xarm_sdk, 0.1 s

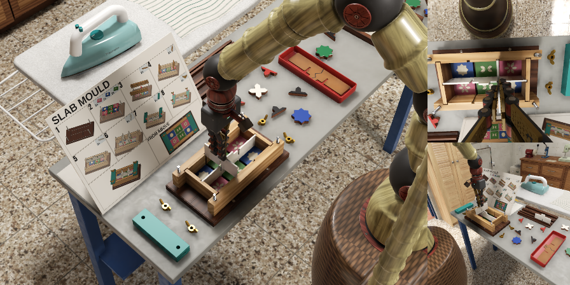R 488 111 974, 0 0 -100, -1 100 0, 3. Base. Camera -156 816 2207, 43 -45 -78, -73 -69 0
arm.set_servo_cartesian([488.4, 111.1, 974.2, 179.9, -0.1, -179.5])
arm.set_gripper_position(17)
base.move(0.0, 0.0, 0.0)

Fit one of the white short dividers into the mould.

arm.set_servo_cartesian([488.0, 110.7, 967.9, 179.8, -0.2, -179.5])
arm.set_gripper_position(0)
